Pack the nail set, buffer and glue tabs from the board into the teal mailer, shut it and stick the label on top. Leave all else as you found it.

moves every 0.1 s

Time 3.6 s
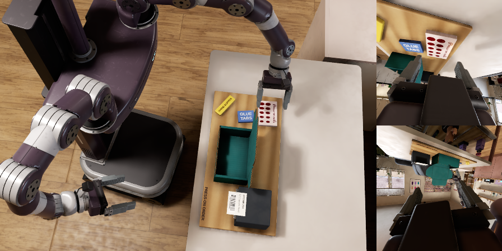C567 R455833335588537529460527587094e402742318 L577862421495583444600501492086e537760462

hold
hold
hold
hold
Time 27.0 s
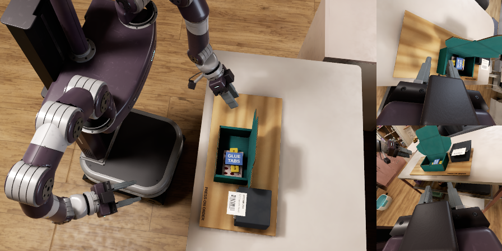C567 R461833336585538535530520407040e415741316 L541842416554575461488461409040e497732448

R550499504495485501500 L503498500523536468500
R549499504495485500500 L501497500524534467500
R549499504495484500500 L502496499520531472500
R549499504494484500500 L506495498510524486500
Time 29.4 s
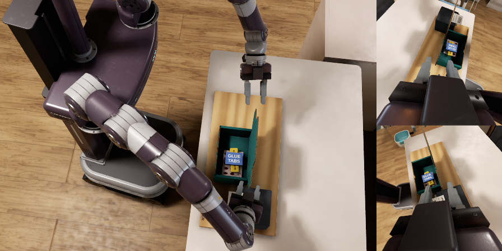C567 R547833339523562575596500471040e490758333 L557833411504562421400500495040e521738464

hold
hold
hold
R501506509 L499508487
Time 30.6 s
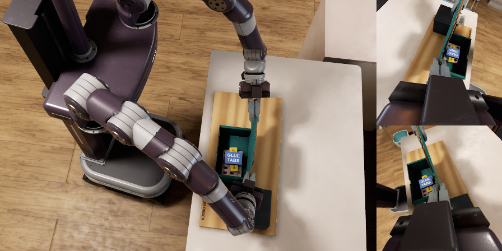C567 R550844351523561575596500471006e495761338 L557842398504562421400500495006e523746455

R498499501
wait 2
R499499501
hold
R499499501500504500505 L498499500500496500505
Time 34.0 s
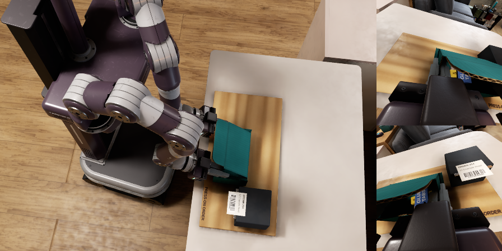C567 R534857357589543487484504401007e497766359 L539856396590543490492495400007e481764416

R500502503500499501500
L500502499501501501500
hold
hold
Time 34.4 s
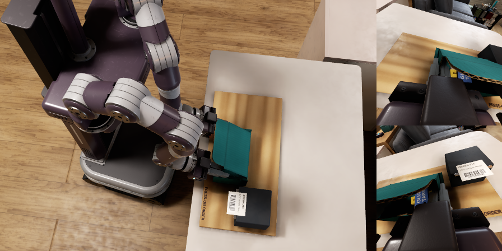C567 R534857357590543487484504401007e497766359 L539856396590543490491495400007e481764416

R500502502500499501490 L500502499500500501523
hold
hold
L500500501
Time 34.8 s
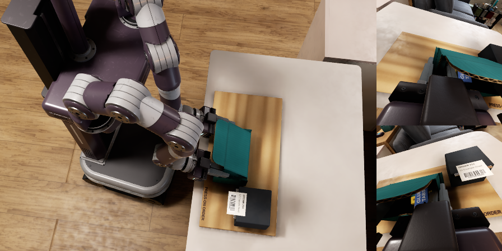C567 R534857357590543488484504401006e497766358 L539856396589544490491496400030e481765416

L493494502501501500500
L480486504502502500500
L471478508503504500500
L469475513503505501500
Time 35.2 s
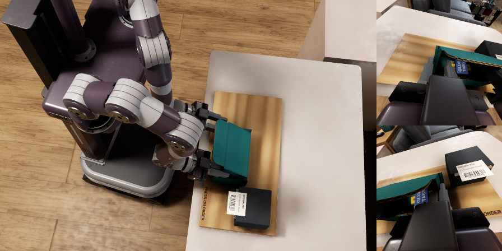C567 R534857357590543488484504401006e497766358 L530850398589544488487499401030e476759416

R500501503 L482477521501507504500
R500499503 L505484530498511508500
R500498503500500501500 L521491532496513511510
L525495526496513512500
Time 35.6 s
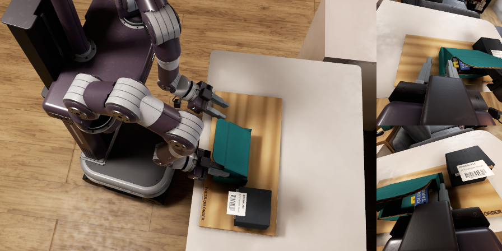C567 R534857358589544488485504401006e497765359 L532844407581553475473495404037e482746427

L526497514495513512500
L527498500495514512500
L529498491495514511500
L531499488495514511500
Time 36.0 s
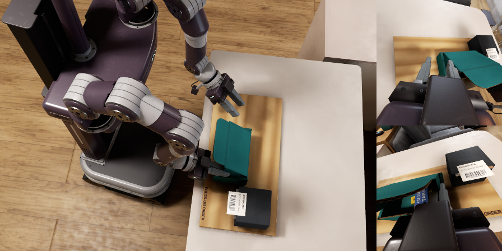C567 R534857358589544488484504401006e497765359 L546843408562563454455481413040e498740443

L531499487495514512500
L530499486495514512500
L527499485495515511540
L522500482496515511540
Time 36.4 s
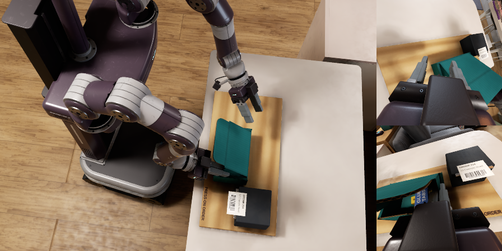C567 R534857358589544488484504401006e497765359 L559844402539569439442467425072e511740450

L514501479496514512531
L506503475495514512500
L498504472495514512500
L491505469495515511500
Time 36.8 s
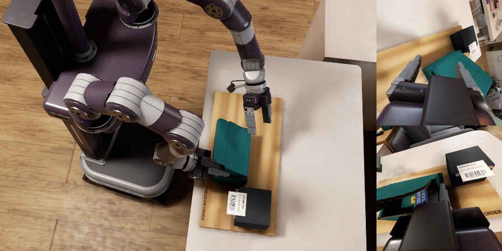C567 R534857358589544488484504401006e497765359 L562845392514569429436452440088e521744448

L488505467495515511500
L486506466495514512500
L483509470496512510500
L481512476497508506500
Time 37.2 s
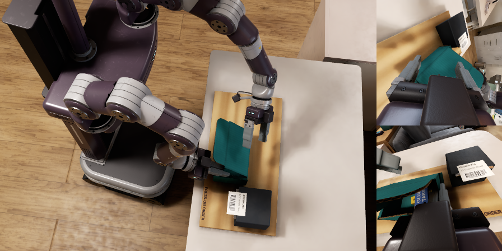C567 R534857358589544488484504401006e497765359 L556849378490566425434439455088e526754442

L480514483498504503500
L481513488
L487510493499501500500
hold
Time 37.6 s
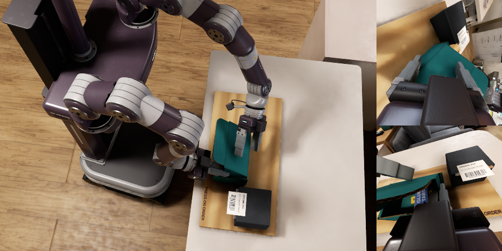C567 R534857358589544488484504401006e497765359 L550854374487564424434437458088e524759438

R500499500500500500525
R500499500 L497501501
L497501501
hold
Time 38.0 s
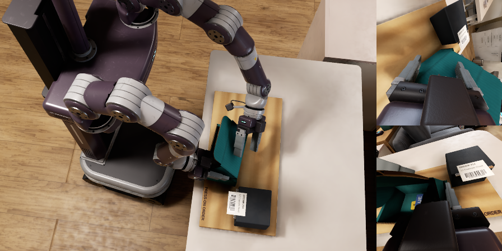C567 R534857358589544488484504401031e497765359 L550854374487564424434437458088e524760438

R494496500498499500500
R484490500495497501500
R473483501495496501500
R464478503
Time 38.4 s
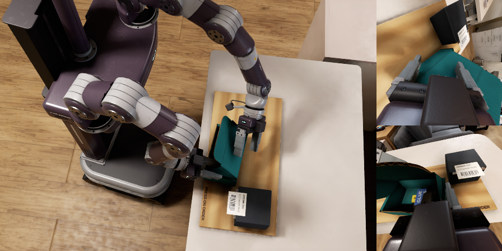C567 R526852358589544489488498401031e494762355 L550854374487564424434437458088e524760438

R464476509500499504500
R471476518502500511500
R479476525503500515500
R484476528503501516500
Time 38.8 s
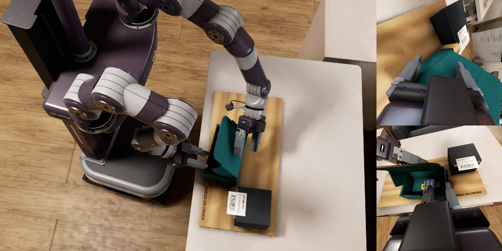C567 R514842365580559490488500401031e492748359 L550854374487564424434437458088e524760438

R491474531502501515500
R502472535501500511500
R510473536501500506468e479451557
R513477532501501504500e471461544
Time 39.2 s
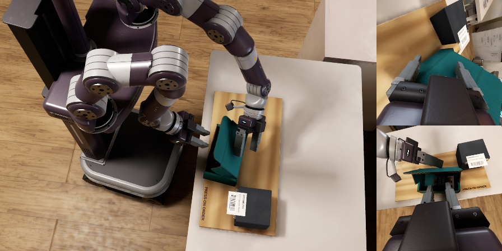C567 R516831379571569491488499401018e488725382 L550854374487564424434437458088e524760438

R510483523e476474526
R505491511e489488510
hold
hold
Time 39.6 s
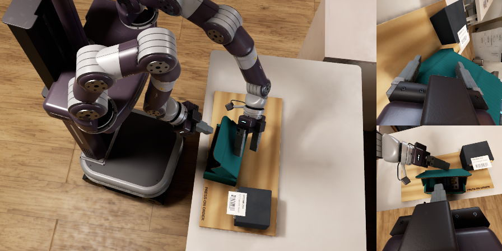C567 R518828383570570491487500401000e481718390 L550854374487564424434437458088e524760438

hold
hold
hold
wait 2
Re506500499
